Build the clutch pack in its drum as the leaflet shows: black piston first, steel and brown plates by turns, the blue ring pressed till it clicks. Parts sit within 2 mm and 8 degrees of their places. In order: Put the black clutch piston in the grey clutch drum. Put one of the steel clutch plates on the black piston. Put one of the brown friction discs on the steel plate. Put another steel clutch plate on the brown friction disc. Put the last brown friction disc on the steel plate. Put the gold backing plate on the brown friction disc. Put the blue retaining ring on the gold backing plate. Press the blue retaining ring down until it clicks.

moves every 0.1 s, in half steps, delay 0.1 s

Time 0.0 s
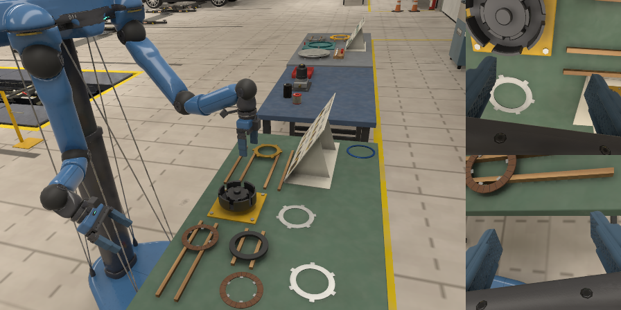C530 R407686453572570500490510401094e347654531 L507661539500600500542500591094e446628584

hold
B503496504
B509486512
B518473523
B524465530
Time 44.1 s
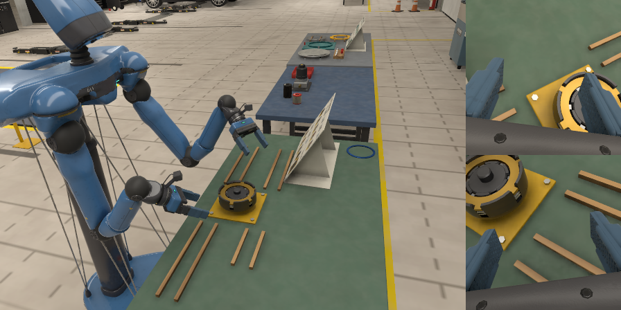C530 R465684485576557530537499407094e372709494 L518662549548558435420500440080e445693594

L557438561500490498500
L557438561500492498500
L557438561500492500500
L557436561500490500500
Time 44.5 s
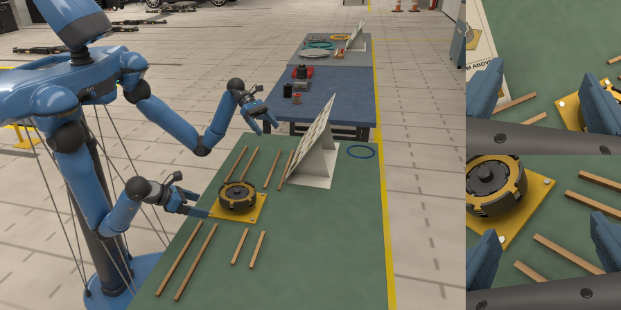C530 R465684485576557530537499407094e372709494 L531648562553558438424500435080e458682600

L557438561500490498500
L557438561500490498500
L554440560500492500500
L543452548500494500500
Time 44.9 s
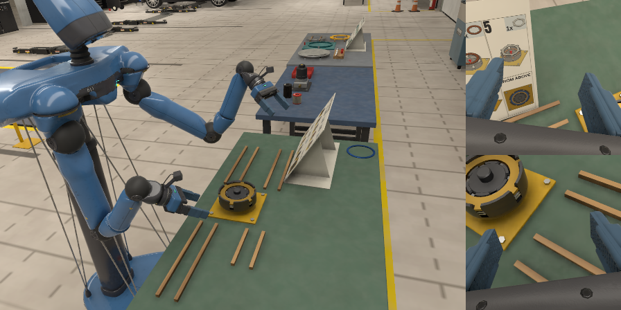C530 R465684485576557530537499407094e372709494 L544635576557558441428500430080e469669608

L530466532500494498500
L514482515
L503494505
hold
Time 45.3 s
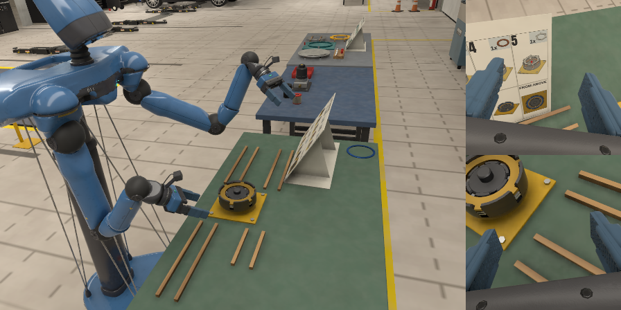C530 R465684485576557530537499407094e372709494 L548630580559557442430500429080e472665610

hold
hold
B499501498
B498503495
B496506493
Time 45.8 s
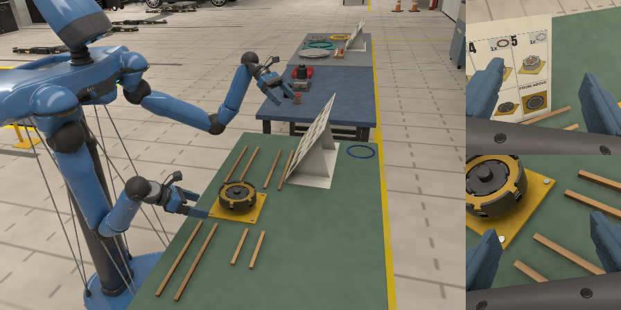C530 R464684485577557529536499407094e371709495 L548630580558557442430500429080e472665610

B493510490
B491513486
B490515483
B489517481
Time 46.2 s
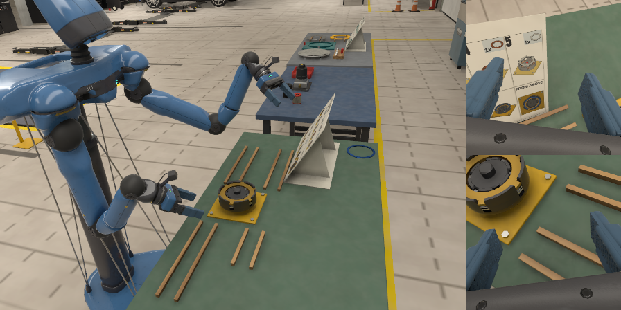C530 R459684487578557526533499405094e367709500 L547630578556557440427500432080e472665612

B487520478
B485522475
B483525472
B482527470
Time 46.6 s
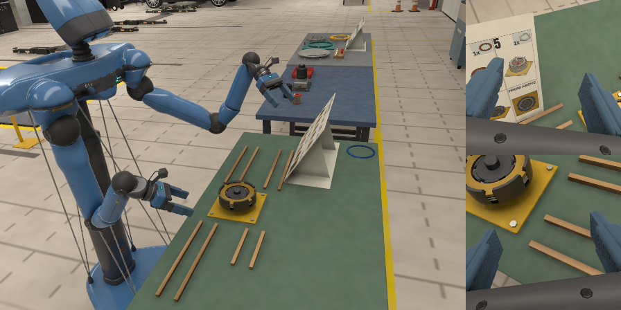C530 R451684491579557520525499403094e359709511 L545630575551557436422500438080e473665614

B480530467
B479532465
B478534462
B477535460
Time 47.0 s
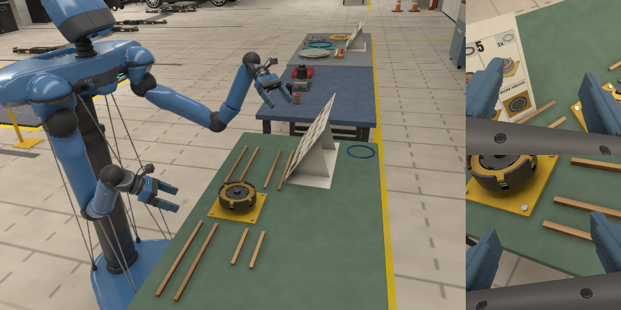C530 R439684498581557512515499401094e350709528 L541630571544557431415500447080e474665618

B476537459
B475539457
B474541455
B472543453
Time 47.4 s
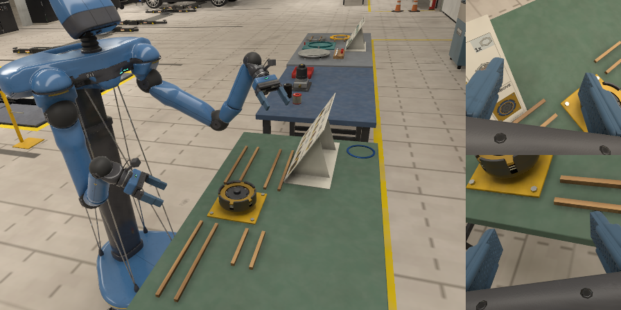C530 R425684507582557501501499400094e341709549 L536630566534557425409500458080e476665622

B472544452
B471545450
B471545449
B470546449
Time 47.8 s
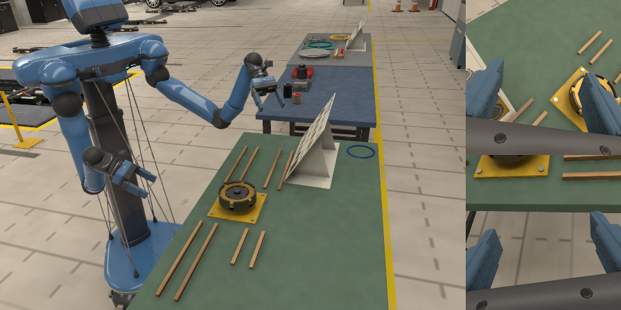C530 R411684521581557488486499401094e335709575 L530630562522557421404500473080e479665626

B470547449
B470548447
B470548447
B469548447
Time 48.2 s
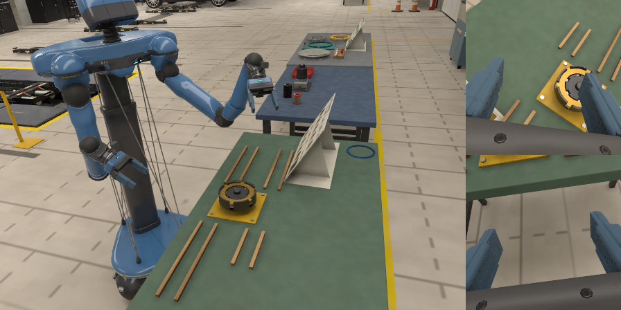C530 R399684537578557475470499405094e332709603 L523630559509557418401500489080e483665630

B469548447
B470548447
B470548448
B470548448
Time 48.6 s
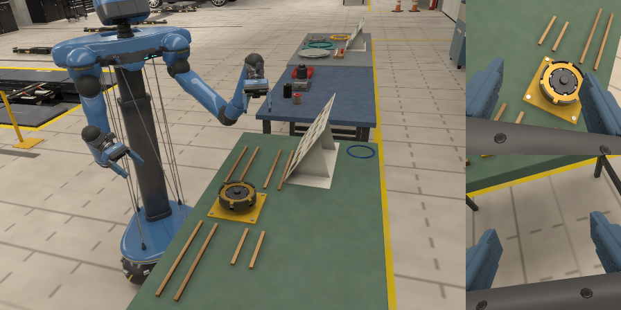C530 R389684556573557463455499411094e334709631 L515630557496557418400500505080e487665633

B470547449
B471545450
B472544451
B472544452
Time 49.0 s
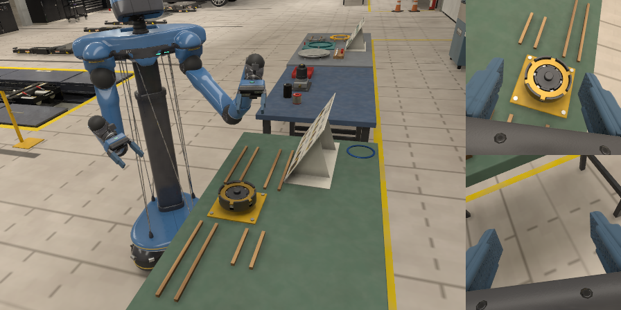C530 R383684574566557452442499419094e341709657 L508630556483557420402500521080e492665636

B473542453
B474540455
B475539457
B475538458
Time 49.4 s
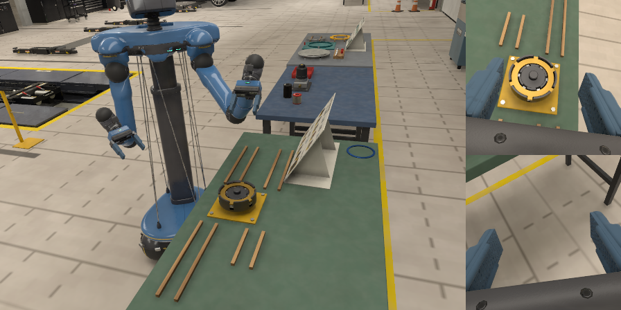C530 R380684592559557443431499428094e350709680 L501630556472557423406500534080e497665637

B477536460
B478533463
B479531466
B481529468
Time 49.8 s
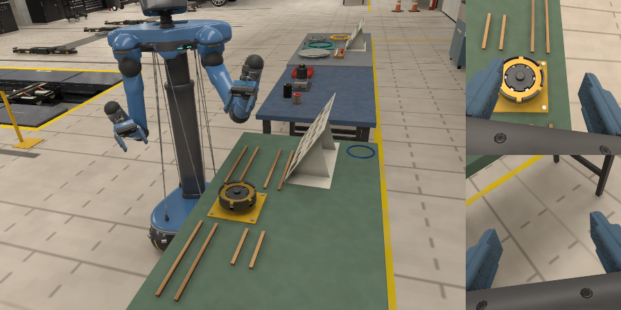C530 R380684606552557436423499436094e360709698 L496630557463557427411500545080e501665638

B483527470
B484525472
B485522475
B486519478
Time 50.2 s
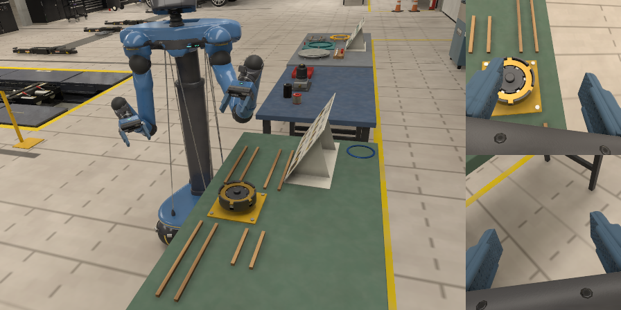C530 R381684617546557432418499443094e368709710 L492630557457557430415500553080e504665638

B488517481
B490515484
B492512487
B494509490
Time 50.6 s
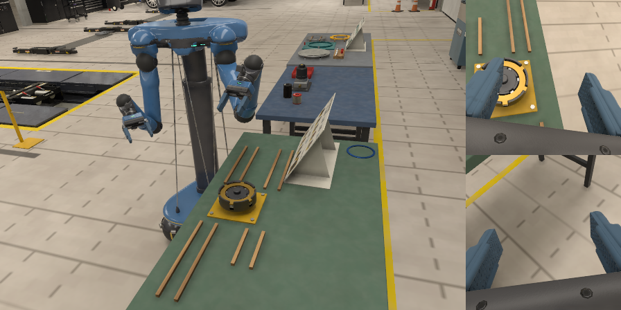C530 R382684624542557430415499448094e374709717 L489630558453557432418500557080e505665638

B496506493
B498503496
hold
hold
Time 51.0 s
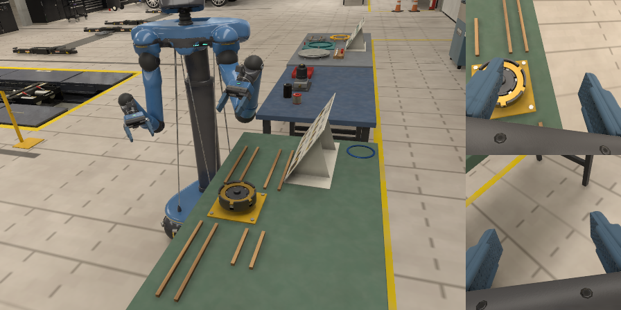C530 R382684625541557429414499449094e376709719 L488630558452557433419500558080e506665638

hold
hold
hold
L527500500500494500500
